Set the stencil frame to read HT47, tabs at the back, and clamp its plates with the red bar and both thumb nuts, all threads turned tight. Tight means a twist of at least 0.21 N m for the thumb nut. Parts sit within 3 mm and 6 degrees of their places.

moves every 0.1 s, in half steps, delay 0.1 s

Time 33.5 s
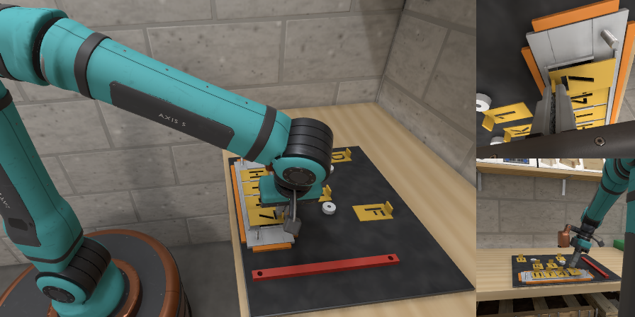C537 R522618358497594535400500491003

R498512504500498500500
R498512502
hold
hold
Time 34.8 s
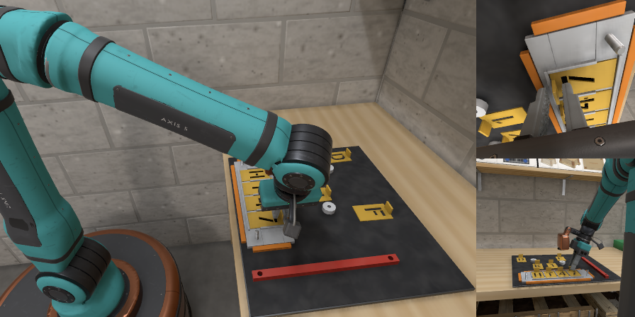C537 R522620358496594535401500490018

R502460496498510500500
R509442487500524500500
R518426475500540500500
R526422461500558500510
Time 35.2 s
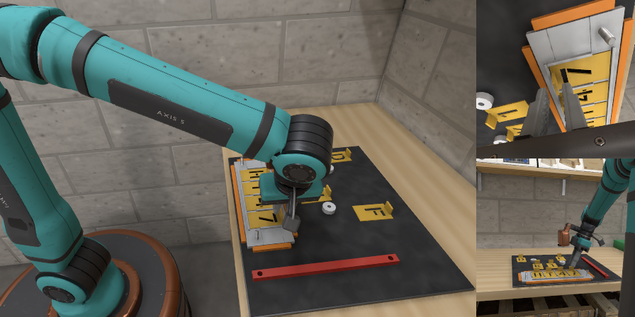C537 R523614357499594535400500497018

R534430452500574500500
R539444444498586500500
R541462439496594501500
R540478436491596503500
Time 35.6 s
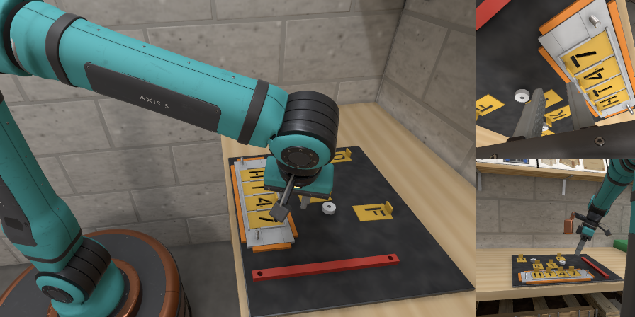C537 R528603348512594532408499538028

R538490432485596510500
R535498430481594518500
R532500431479594527500
R527500437479590532500
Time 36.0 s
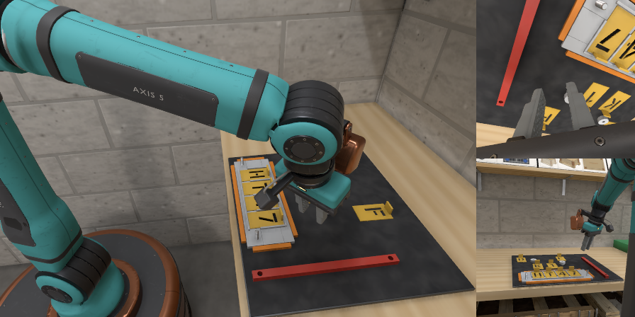C537 R534601337519597516441498581028

R522500443483580534500
R517500455487564529500
R511500468491546522500
R506500483495528513500
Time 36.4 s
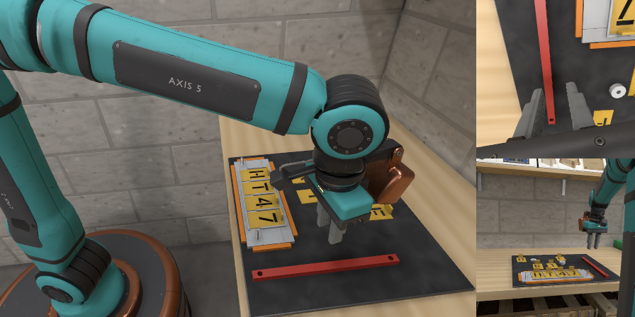C537 R538601328506600503478499597028

R501498494497514508500
hold
hold
hold
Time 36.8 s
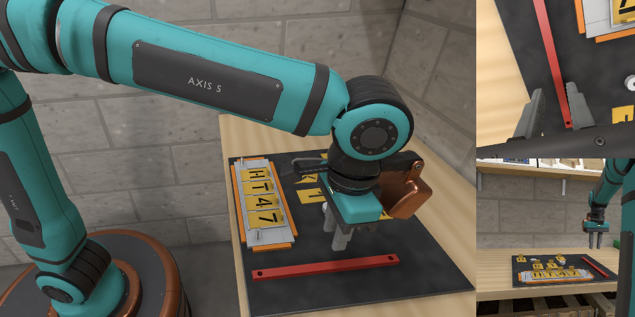C537 R539601326500600500490500600028

hold
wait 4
R500512502
R500526502
R500550502502500500500
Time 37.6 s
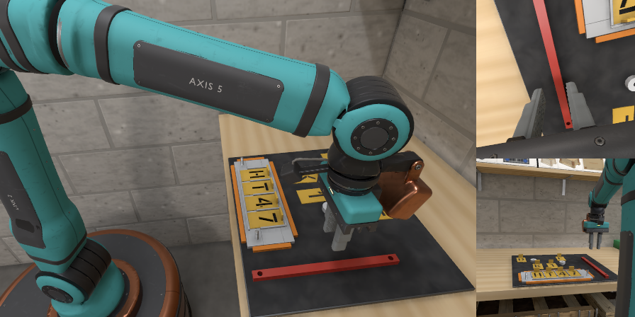C537 R539603326500600500490500600028

R500566502
R500580502
R500582502
R498572502
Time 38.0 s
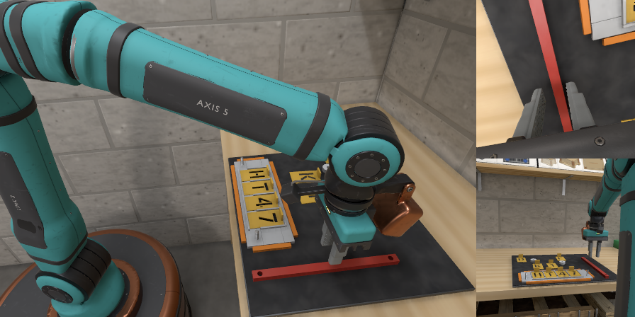C537 R539615326500600501490499600028

R498558502
R498540502
R498524502
R500510502
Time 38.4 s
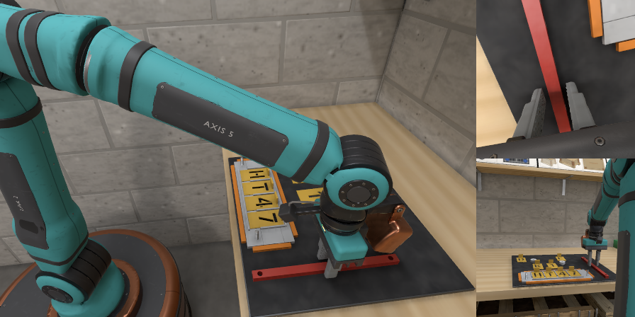C537 R539624326500600501490499600028

hold
hold
hold
R498498502498500500472
hold
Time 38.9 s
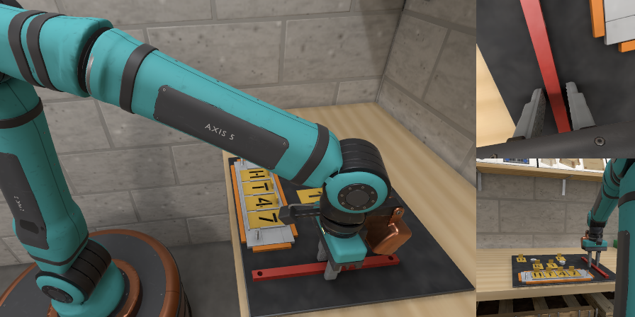C537 R539624326500600501490499600018

hold
hold
R498494502
R498486502
R495472506500502500500
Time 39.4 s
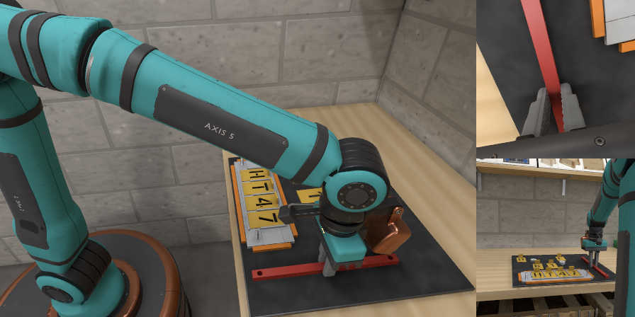C537 R539624326500600500490500600015

R493452509500508500500
R484438525500520500500
R470430544500538498500
R452436567500558498500
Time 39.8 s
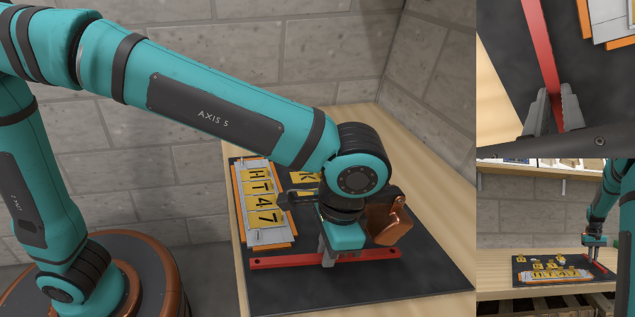C537 R537615329500600500500500600015

R436450588500578498500
R426470601500592500500
R422486610500598500500
R420494611501600502500
